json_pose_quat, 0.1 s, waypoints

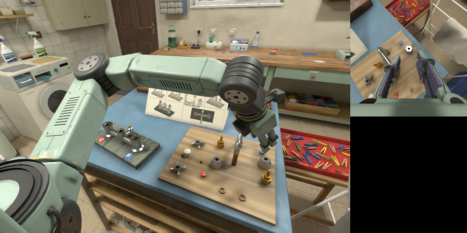R 647 -323 177, 45 -32 -83, -65 -75 -7, 40. Base. Camera 216 -256 508, 76 35 -56, 40 -92 -4
{"arm": {"position": [0.647, -0.323, 0.177], "rotation": [0.068, 0.893, -0.345, 0.280], "gripper": 0.040}, "base": [0.000, 0.000, 0.000]}

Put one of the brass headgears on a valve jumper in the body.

{"arm": {"position": [0.643, -0.334, 0.165], "rotation": [0.049, 0.899, -0.379, 0.213]}, "base": [-0.001, 0.000, 0.000]}
